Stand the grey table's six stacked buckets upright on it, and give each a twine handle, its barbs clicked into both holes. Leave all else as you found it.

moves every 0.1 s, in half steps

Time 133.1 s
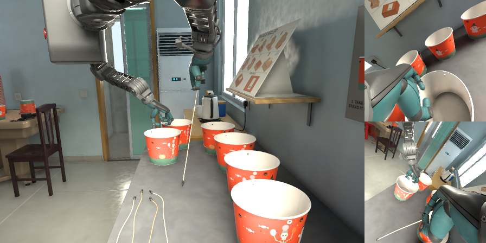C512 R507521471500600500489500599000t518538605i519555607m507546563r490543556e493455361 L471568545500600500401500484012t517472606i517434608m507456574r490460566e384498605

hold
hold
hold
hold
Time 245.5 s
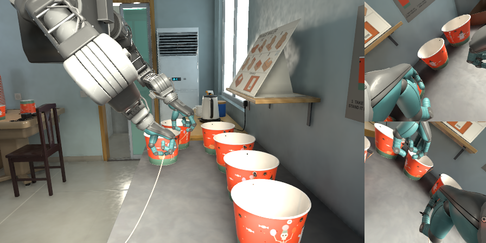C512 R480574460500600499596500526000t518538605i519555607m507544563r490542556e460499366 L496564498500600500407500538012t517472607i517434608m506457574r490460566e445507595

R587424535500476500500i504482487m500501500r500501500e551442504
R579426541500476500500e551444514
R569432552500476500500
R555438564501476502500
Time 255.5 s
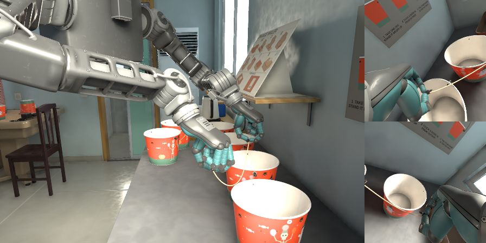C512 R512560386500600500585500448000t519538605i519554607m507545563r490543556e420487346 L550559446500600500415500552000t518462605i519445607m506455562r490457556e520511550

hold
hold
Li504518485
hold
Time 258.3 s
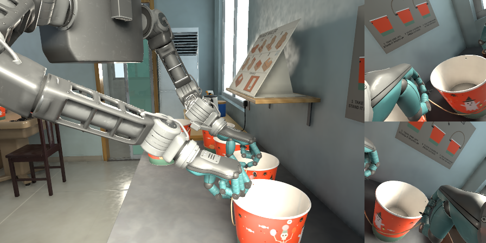C512 R525572376531595504591471472000t518537605i519554607m507545563r490543556e414491346 L542571418523595478409529529000t517462605i519445607m506455562r490457556e503527531

R599506467500446500500e580472504 L500508454500446500500e454520389
R596506471502448499500e596466513 L501508456500446500500e459508385
R591504470501450497500 L501506458502450499500
R572502475499462498500t502520487i504482487 L498504468502462499500
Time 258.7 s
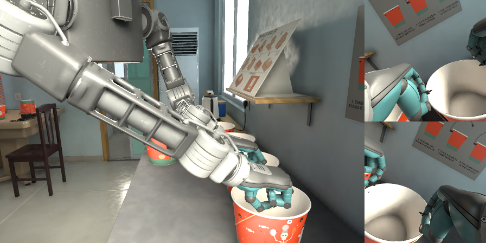C512 R545575370528595516595471507000t518538605i519554607m507545563r490543556e434485349 L543573409530595489405529493000t517462605i519445607m506455562r490457556e494529507

R548502485500474500500 L497504478500476500500e495484443
R521500495 L499504491500488500500
R506498498
R500500500500500500500
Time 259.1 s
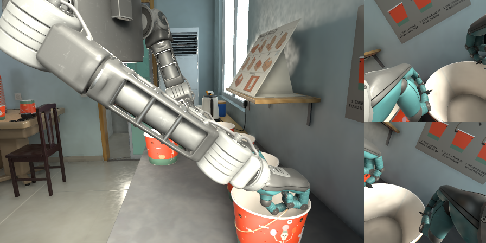C512 R549575369526595518594471515000t518538605i519554607m507545563r490543556e442483353 L543573407531595491406529485000t517462605i519445607m506455562r490457556e493527499

hold
hold
R500500500
hold
R500502490 L501500512500498500500
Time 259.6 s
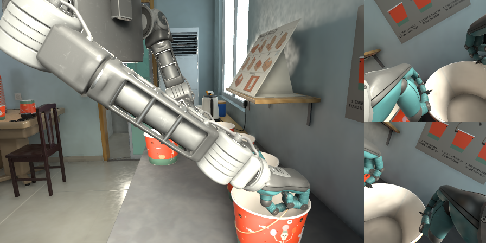C512 R549575369526595518594471515000t518538605i519554607m507545563r490543556e442483353 L543573407531595491406529485000t517462605i519445607m506455562r490457556e493527499

R505500472 L499498534500496500500
R507504461500504500500 L498502547502492499500
R510510462500510500500 L499510544502488499500
R507520471500514500500 L499520530500486500500t503481488i504519487
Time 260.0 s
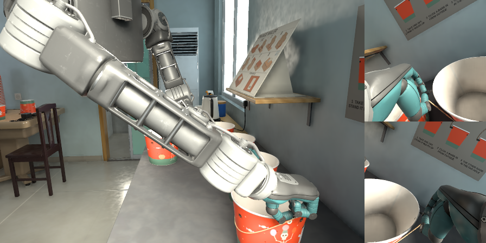C512 R550576362527595517595471512000t518538605i519554607m507545563r490543556e443484354 L542574416532595493407530480000t517462605i519445607m506455562r490457556e492529505

R506530484500516500500 L501530516500484500500
R504532495500514500500 L502530506501486502500
R502524499 L500524500
R500514500 L501514497
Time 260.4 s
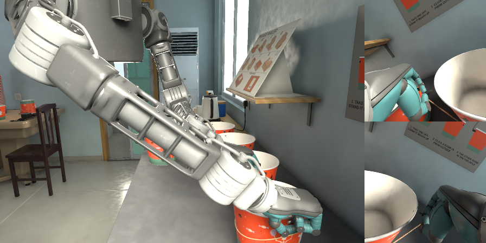C512 R551582359528595515596471503000t518538605i519554608m507545563r490543556e444490358 L543580418531595496409529471000t517462605i519445608m506455562r490457556e490529503

R499506503 L501508497
R498502511 L502502489
R495500525 L505500475e512488475
R496500527 L505498472e518486473
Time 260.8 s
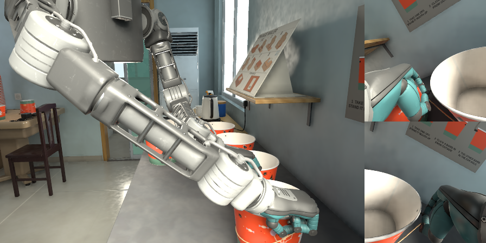C512 R551583362528595515596471503000t518538605i519554608m507545563r490543556e443491357 L543581415531595496409529472000t517462605i519445608m506455562r490457556e491528500

L502498484
R500500510 L498500494
hold
hold
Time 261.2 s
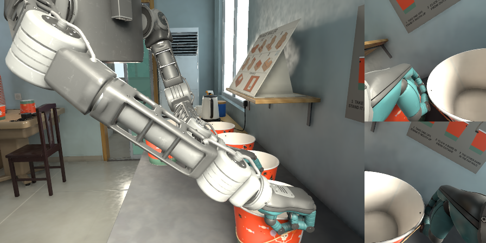C512 R551582363529595514596471503000t517538605i519554608m507545563r490543556e442491357 L543581414531595496409529471000t517462605i519445608m506455562r490457556e492527498

hold
hold
hold
R497504509504508499500 L498502494494494499500e506494491
R495504513510516500500 L498504489491486497500e511488481
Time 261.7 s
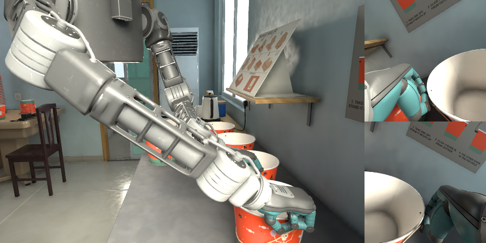C512 R551582363529595514596471502000t517538605i519554608m507545563r490543556e442491357 L543581414531595496409529471000t517462605i519445608m506455562r490457556e493527498

R492504517512518499500 L497502485489484495500e508486473
R493506522510514500500 L497502481491486497500e501488470
R494506526507510500500 L498500479493490497500e503486472
R497504531504504499500 L500498478e505486475
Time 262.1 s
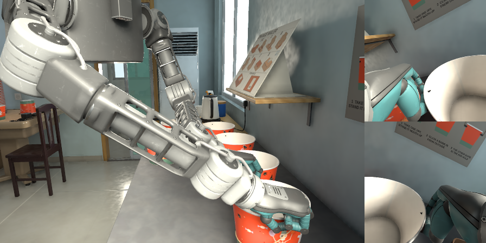C512 R549583364531594517595471486000t516538605i519555608m507545563r490543556e438494356 L544581411535593493414529458000t515461605i519445608m506455562r490457556e494524493

R497504531 L497500481498500501500e508488480
R497504528 L498500482e508488483
Le504492485
hold
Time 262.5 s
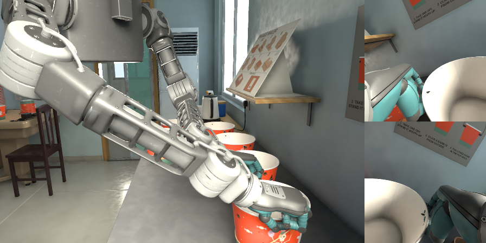C512 R549582365531593517595471485000t514539605i519555608m507545563r490543556e437494356 L544581410535593493415529457000t513460604i519445608m506455562r490457556e496523492

R500504522500492500500 L496500491501506502500
R504504517496486501500 L496498498504510502500e514498507
R505502511493484500500 L497498502509514503500
R504502509490484500500 L499498503509514503500
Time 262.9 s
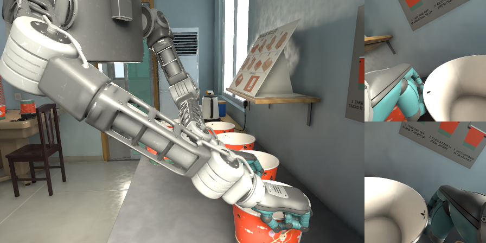C512 R550582365530594517595471493000t515539605i519555608m507545563r490543556e439493356 L544581411534594494412529463000t514461605i519445608m506455562r490457556e498523494

R502502506 L498500501
L497500499503504501500
R499502506500498500500
L499500498
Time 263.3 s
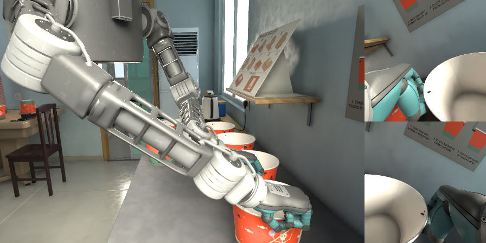C512 R550582365530594516596471497000t515539605i519554608m507545563r490543556e440492357 L543581412533594495410530467000t514461605i519445608m506455562r490457556e499523495

hold
Rt503515491i503485490 Lt504485491i503515490
R501502504t501505497i501494497 Lt501495497i501506497
Rt500499500i500501500 L500500500t500501500i500499500
R499502503t500497500i499503500 L499502503t500503500i499497500
